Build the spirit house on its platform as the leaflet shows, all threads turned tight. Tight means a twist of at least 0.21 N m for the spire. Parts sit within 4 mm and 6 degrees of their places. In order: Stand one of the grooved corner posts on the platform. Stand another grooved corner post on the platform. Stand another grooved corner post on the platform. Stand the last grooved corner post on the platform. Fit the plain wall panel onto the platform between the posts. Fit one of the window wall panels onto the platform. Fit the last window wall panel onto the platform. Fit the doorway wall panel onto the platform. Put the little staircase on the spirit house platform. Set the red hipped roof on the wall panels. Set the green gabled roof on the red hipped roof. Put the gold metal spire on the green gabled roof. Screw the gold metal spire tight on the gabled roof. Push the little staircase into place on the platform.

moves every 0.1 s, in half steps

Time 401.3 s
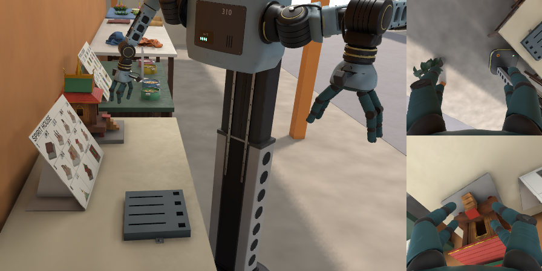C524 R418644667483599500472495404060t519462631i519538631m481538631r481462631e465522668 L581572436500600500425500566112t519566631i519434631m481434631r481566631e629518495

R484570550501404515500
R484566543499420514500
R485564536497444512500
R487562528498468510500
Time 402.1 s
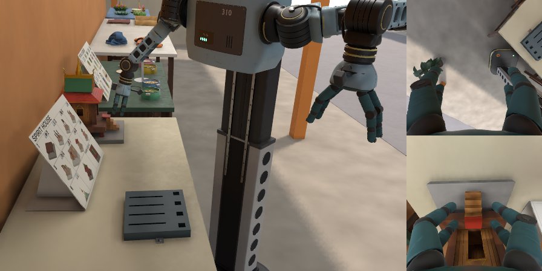C524 R413662677476596489518493402060t519462631i519538631m481538631r481462631e475551669 L581572436500600500425500566112t519566631i519434631m481434631r481566631e629518495

hold
R500504500
hold
hold
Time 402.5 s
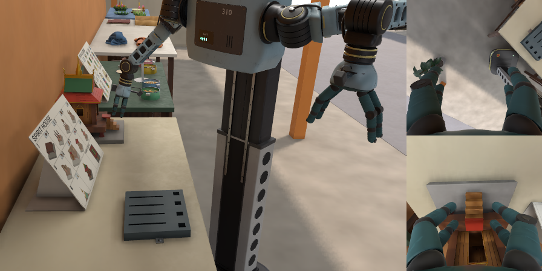C524 R413663677476596490518494402060t519462631i519538631m481538631r481462631e476554669 L581572436500600500425500566112t519566631i519434631m481434631r481566631e629518495

hold
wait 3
R494512499e506522493
R490526498e505544487
R484544496e504566476
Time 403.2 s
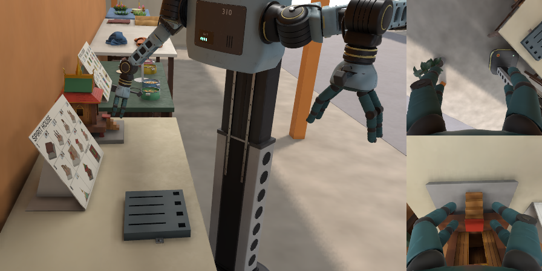C524 R412665677476596490518494402060t519462631i519538631m481538631r481462631e476556668 L581572436500600500425500566112t519566631i519434631m481434631r481566631e629518495

R484554496e502578467
R483560494e495582462
R483562492502500500500e489578458
R485558492e483568459
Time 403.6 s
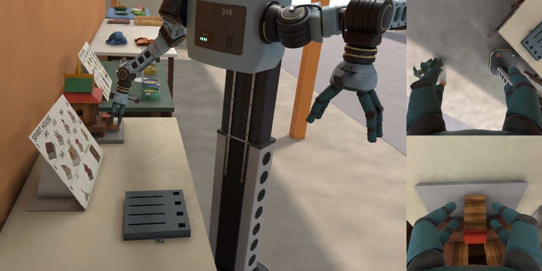C524 R410673676476596489518494402060t519462631i519538631m481538631r481462631e476569662 L581572436500600500425500566112t519566631i519434631m481434631r481566631e629518495

R487548493e482554463
R493532496
R497518497
hold
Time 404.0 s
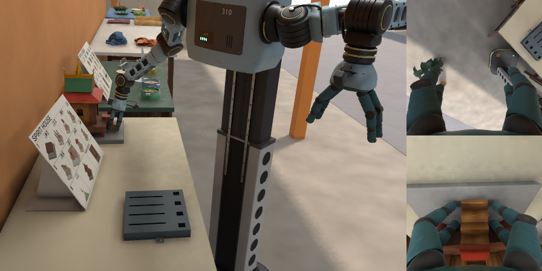C524 R408680675476596490518494402060t519462631i519538631m481538631r481462631e473576658 L581572436500600500425500566112t519566631i519434631m481434631r481566631e629518495

Rt500505499i500495500m500495500r500505500
hold
Rt500505500i500495500m500495500r500505500
Rt500505500i500495500m500495500r500505500
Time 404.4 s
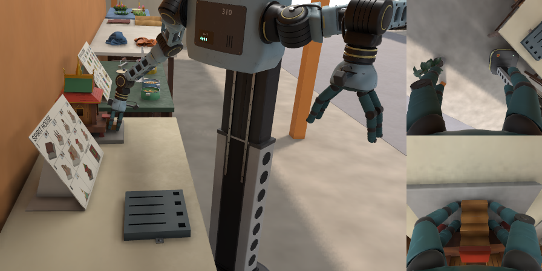C524 R408680675476596490518495402052t519466631i519534631m481534631r481466631e473576657 L581572436500600500425500566112t519566631i519434631m481434631r481566631e629518495

Rt500505500i500495500m500495500r500505500
Rt500505500i500495500m500495500r500505500
Rt500505500i500495500m500495500r500505500
Rt500504500i500495500m500495500r500505500
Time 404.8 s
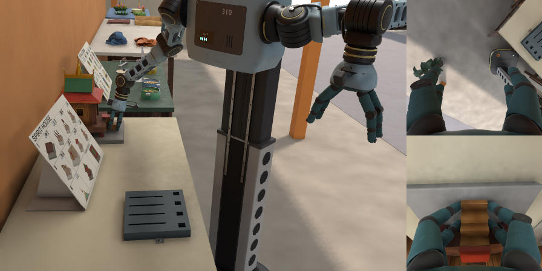C524 R408680675476596490518495402041t519472631i519529631m481529631r481471631e473576657 L581572436500600500425500566112t519566631i519434631m481434631r481566631e629518495

Rt500499500i500501500m500501500
Rt500507499i500489498m500489498r500510498
Rt500520494i500469489m500469489r500529490
Rt500532486i500454475m500454475r500544476
R500498500500500498500t500533484i500452471m500451471r500547472
R500498500503500497500
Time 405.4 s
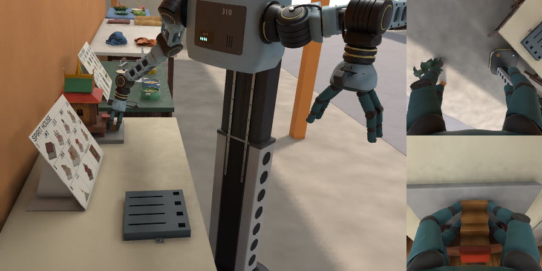C524 R408680675476597490518495402037t519474630i519527631m481527631r481474631e473576657 L581572436500600500425500566112t519566631i519434631m481434631r481566631e629518495

R500496500504500493500i500452471
R500494498507500489500
R500492498510500486500
R500492500510500486500
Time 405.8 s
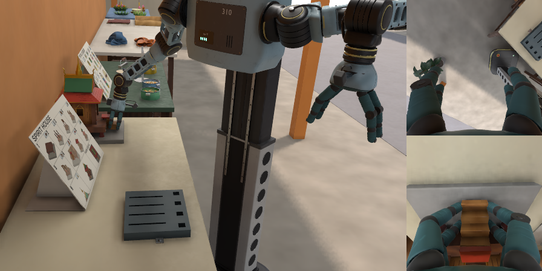C524 R408679675480598493518497402037t519474630i519527631m481527631r481474630e472575658 L581572436500600500425500566112t519566631i519434631m481434631r481566631e629518495

R500492500509500488500
hold
hold
hold
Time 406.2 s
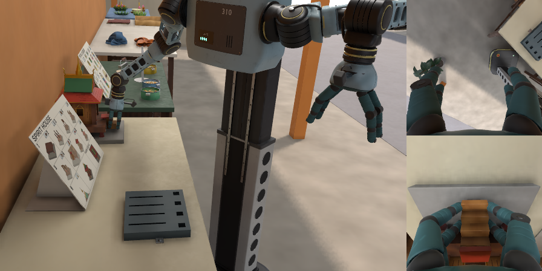C524 R408679675486599497518500402037t519475630i519527631m481527631r481474630e471574658 L581572436500600500425500566112t519566631i519434631m481434631r481566631e629518495

hold
R500502500
R502504500498498500500
R502506500
R502508500
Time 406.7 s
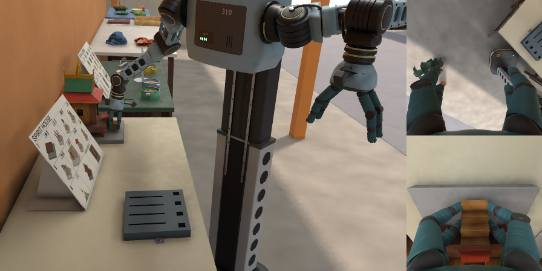C524 R408679675486599496518499402037t519475630i519527631m481527631r481474630e471575658 L581572436500600500425500566112t519566631i519434631m481434631r481566631e629518495

R500510500
R500512500
R500512500
R500510500
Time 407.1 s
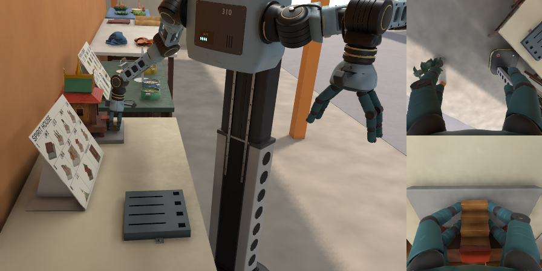C524 R408681675486599496518499402037t519475630i519527631m481527631r481474630e470577656 L581572436500600500425500566112t519566631i519434631m481434631r481566631e629518495

R500506500
hold
hold
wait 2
R500500500t500524491i500461481m500461481r500537482
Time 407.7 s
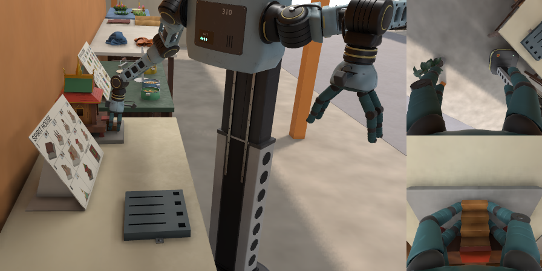C524 R408681675486599496518499402037t519474630i519528631m481527631r481474630e470577656 L581572436500600500425500566112t519566631i519434631m481434631r481566631e629517495

Rt500509498i500485496m500485496r500514496
Rt500499500i500501500m500501500r500499500
Rt500497500i500503500m500503500r500497500
Rt500495500i500505500m500505500r500495500
Rt500484501i500515500m500515500r500484500
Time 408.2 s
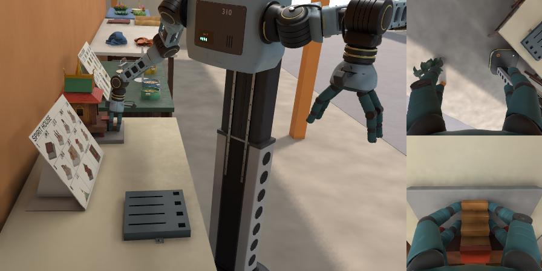C524 R408681675486599496518499402045t519470630i519532631m481532631r481470631e470577656 L581572436500600500425500566112t519566631i519434631m481434631r481566631e629518495

Rt500481501m500515500r500484501
Rt500481500i500510500m500510500r500489500
Rt500487499i500503500
Rt499493499r500499500
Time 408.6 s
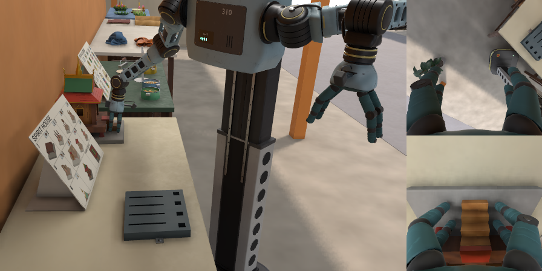C524 R408681675486599496518499402077t519450630i519543631m481543631r481457631e470577656 L581572436500600500425500566112t519566631i519434631m481434631r481566631e629518495

Rt500504500
Rt500507501
Rt500508501
hold
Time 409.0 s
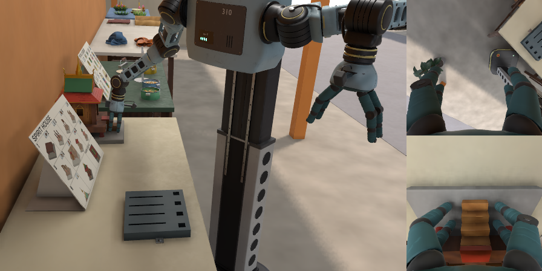C524 R408681675486599496518499402072t519455631i519543631m481543631r481457631e470577656 L581572436500600500425500566112t519566631i519434631m481434631r481566631e629517495

R500498500t500504500
R506488501t500503500
R512476503t500503500
R519462505t500500501e538476523
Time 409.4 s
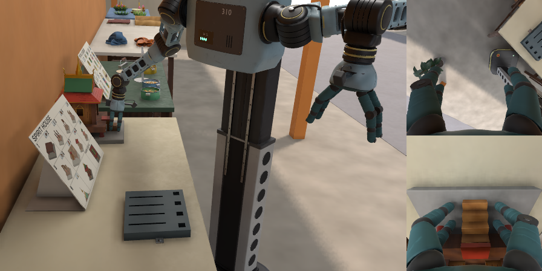C524 R409679675486599496518499402068t519458631i519543631m481543631r481457631e471576657 L581572436500600500425500566112t519566631i519434631m481434631r481566631e629518495

R523452506t500499500
R530446505
R534440506e543444537
R535436506e538430540
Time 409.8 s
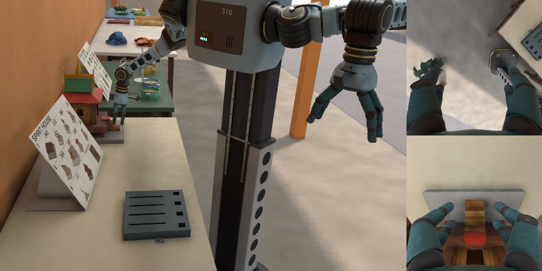C524 R414671676486599497518499402069t519457631i519543631m481543631r481457631e478570662 L581572436500600500425500566112t519566631i519434631m481434631r481566631e629517495

R536434502e532420540
R537436490e529416536
R536438478e521412532
R534438469e516410526
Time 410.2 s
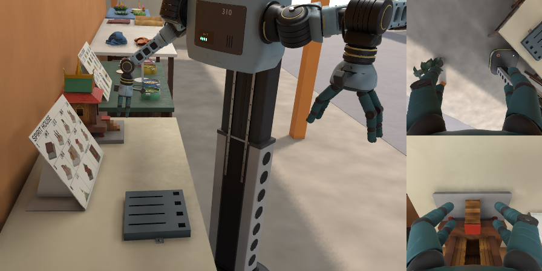C524 R420660675486599497518500402069t519457631i519543631m481543631r481457631e483557668 L581572436500600500425500566112t519566631i519434631m481434631r481566631e629518495

R531440464e507410522
R529444466e500414516
R526450467e497418512
R523456471e488428507
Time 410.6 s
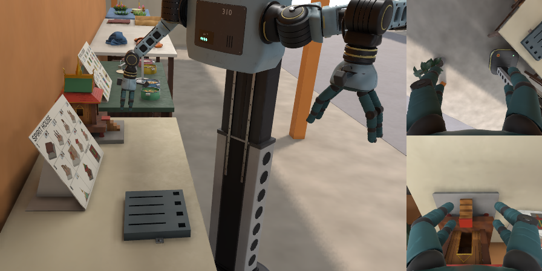C524 R424652670486599497518499402069t519457631i519543631m481543631r481457631e484543671 L581572436500600500425500566112t519566631i519434631m481434631r481566631e629518495

R520464476e486436505
R514476483e485456501
hold
hold
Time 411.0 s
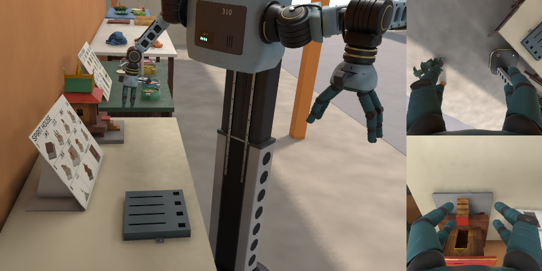C524 R426648667486599496518499402069t519457631i519543631m481543631r481457631e482535671 L581572436500600500425500566112t519566631i519434631m481434631r481566631e629517495

hold
hold
hold
hold
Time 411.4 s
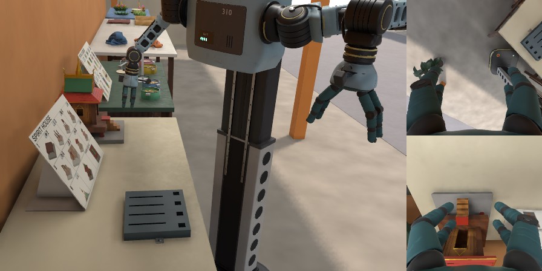C524 R426648667486599496518499402069t519457631i519543631m481543631r481457631e482534671 L581572436500600500425500566112t519566631i519434631m481434631r481566631e629518495

hold
hold
hold
hold
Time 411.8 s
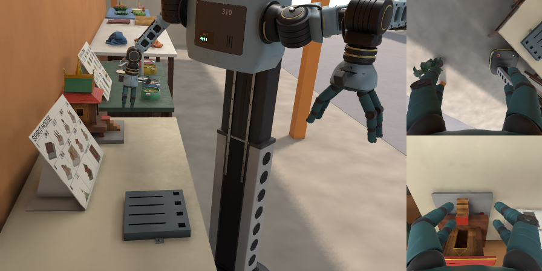C524 R426648667486599496518499402069t519457631i519543631m481543631r481457631e482534671 L581572436500600500425500566112t519566631i519434631m481434631r481566631e629518495

done
